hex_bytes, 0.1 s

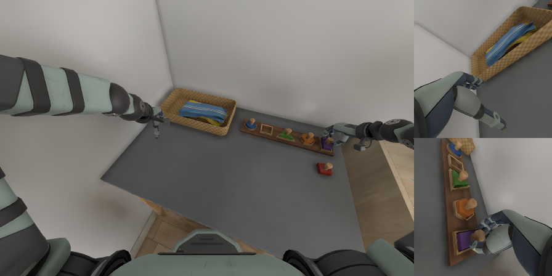R 527 502 385, 3 100 6, -31 -5 95, 28, tips 12 18 105, 18 58 105, 4 59 106, -11 53 102. L -185 425 394, 0 100 0, -1 0 -100, 81, tips 13 11 103, 18 -85 105, 3 -90 105, -11 -90 103. Base. Head 0 52. Camera 555, 0 79 62, 100 0 0

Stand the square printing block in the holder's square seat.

8008008008008008009897FF8138008008008007FF7F080080081B800800800800800800800016800800800800800800800800800800800800800800800800800
